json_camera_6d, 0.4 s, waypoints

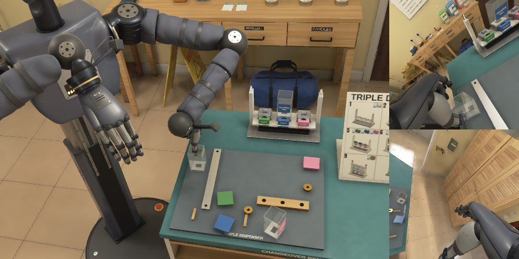R -160 22 894, 12 71 70, 63 49 -60, 96, tips 15 -12 123, 21 106 124, 4 106 125, -13 107 122, -28 104 102. L 10 49 1380, 12 71 70, -14 71 -69, 41, tips 15 -8 124, 15 -85 126, 6 -43 74, -10 -40 66, -21 -39 59. Base. Camera 1123, -12 -71 -70
{"right": {"position": [-0.160, 0.022, 0.894], "rotation": [0.766, -0.511, 0.390, 0.631, 0.488, -0.603], "gripper": 0.096, "thumb": [0.015, -0.012, 0.123], "index": [0.021, 0.106, 0.124], "middle": [0.004, 0.106, 0.125], "ring": [-0.013, 0.107, 0.122], "little": [-0.028, 0.104, 0.102]}, "left": {"position": [0.010, 0.049, 1.380], "rotation": [0.983, 0.012, -0.181, -0.137, 0.708, -0.693], "gripper": 0.041, "thumb": [0.015, -0.008, 0.124], "index": [0.015, -0.085, 0.126], "middle": [0.006, -0.043, 0.074], "ring": [-0.010, -0.040, 0.066], "little": [-0.021, -0.039, 0.059]}, "base": [0.000, 0.000, 0.000]}

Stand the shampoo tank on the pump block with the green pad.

{"right": {"position": [-0.160, 0.021, 0.895], "rotation": [0.766, -0.511, 0.390, 0.632, 0.487, -0.603], "gripper": 0.096, "thumb": [0.015, -0.012, 0.123], "index": [0.021, 0.106, 0.124], "middle": [0.004, 0.106, 0.125], "ring": [-0.013, 0.107, 0.122], "little": [-0.028, 0.104, 0.102]}, "left": {"position": [0.003, 0.058, 1.385], "rotation": [0.974, 0.054, -0.218, -0.192, 0.701, -0.687], "gripper": 0.041, "thumb": [0.015, -0.008, 0.124], "index": [0.015, -0.085, 0.126], "middle": [0.006, -0.044, 0.073], "ring": [-0.010, -0.040, 0.065], "little": [-0.021, -0.039, 0.060]}, "base": [0.000, 0.000, 0.000]}
